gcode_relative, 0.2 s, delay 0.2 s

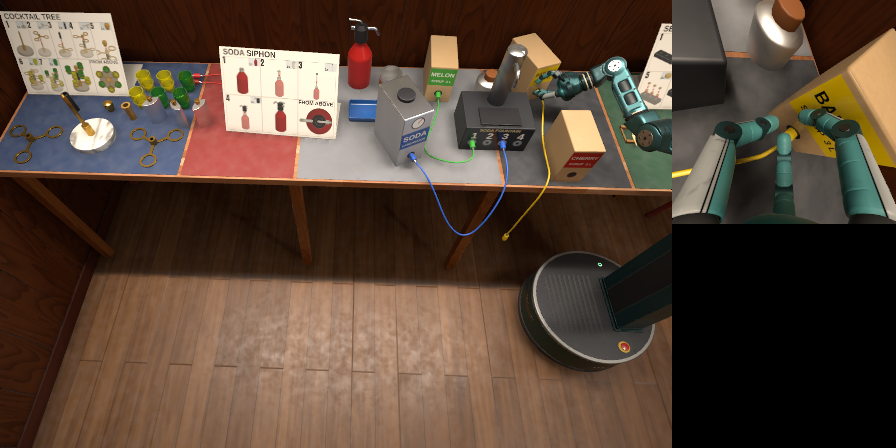R 414 -580 951, 49 -56 -67, -66 -74 13, 24, tips 0 -16 152, 25 14 155, -14 8 152. Base. Camera 1125 659 2069, 3 -49 -87, -100 -4 -1

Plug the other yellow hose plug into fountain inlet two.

G91 G1 X0.2 Y2.0 Z2.5 A0.0 B0.0 C0.0 S30.2
M100 (thumb) 0.0 -5.5 0.0
M100 (index) 0.5 -0.3 -1.4
M100 (middle) -4.1 2.8 0.5
